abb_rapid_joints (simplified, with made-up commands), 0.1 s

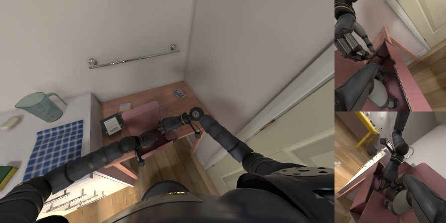R joints 16 30 -32 102 82 -65 -77, 431 -53 95, 20 35 -91, -17 93 32, 25, tips 14 28 124, 21 69 126, 4 66 125, -12 67 122, -28 69 109. L joints 30 37 -72 110 24 -48 2, 412 45 16, 23 9 -97, -39 92 0, 46, tips 11 -5 124, 13 -89 125, 6 -44 72, -10 -41 64, -21 -39 59. Torso joints 786. Base. Head -10 52. Camera 120 -14 691, 61 -11 -79, -17 -98 0
T_ROB_R: MoveAbsJ [15.8,29.8,-31.7,102.2,81.5,-65.1,-76.6], v10, fine, tool0;
T_ROB_R: g_MoveTo 24.8;
T_ROB_R: Set_thumb [14.5,27.8,123.8];
T_ROB_R: Set_index [21.0,68.7,126.1];
T_ROB_R: Set_middle [4.0,66.5,125.0];
T_ROB_R: Set_ring [-12.3,66.9,121.7];
T_ROB_R: Set_little [-27.9,69.0,109.3];
T_ROB_L: MoveAbsJ [29.9,37.1,-72.3,109.7,24.2,-47.6,1.9], v10, fine, tool0;
T_ROB_L: g_MoveTo 46.1;
T_ROB_L: Set_thumb [10.7,-5.3,124.0];
T_ROB_L: Set_index [12.8,-89.2,124.9];
T_ROB_L: Set_middle [6.3,-43.7,72.4];
T_ROB_L: Set_ring [-9.6,-40.7,64.3];
T_ROB_L: Set_little [-21.2,-39.3,58.7];
Set_torso [785.9];
Set_base [0.0,0.0,0.0];
Set_head [-10.1,51.9];

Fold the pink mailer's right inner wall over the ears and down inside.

T_ROB_R: MoveAbsJ [15.9,29.7,-31.6,102.1,81.6,-65.2,-76.5], v20, fine, tool0;
T_ROB_R: g_MoveTo 27.9;
T_ROB_R: Set_thumb [15.0,24.5,124.8];
T_ROB_R: Set_index [21.0,67.0,125.6];
T_ROB_R: Set_middle [4.1,66.7,125.1];
T_ROB_R: Set_ring [-12.3,67.3,121.7];
T_ROB_R: Set_little [-27.8,69.1,108.9];
T_ROB_L: MoveAbsJ [30.0,37.1,-72.2,109.8,24.1,-47.7,1.9], v40, fine, tool0;
T_ROB_L: g_MoveTo 44.6;
T_ROB_L: Set_thumb [14.8,-6.2,124.4];
T_ROB_L: Set_index [14.9,-87.4,125.7];
T_ROB_L: Set_middle [6.3,-43.7,72.5];
T_ROB_L: Set_ring [-9.7,-40.7,63.7];
T_ROB_L: Set_little [-21.0,-39.3,58.8];
Set_torso [784.8];
